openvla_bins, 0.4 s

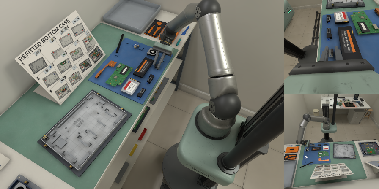R 85 -176 1175, -38 92 6, -88 -38 27, 20. Base. Camera 891, 1 -58 -82

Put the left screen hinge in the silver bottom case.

128 128 128 128 127 129 0 128 128 128
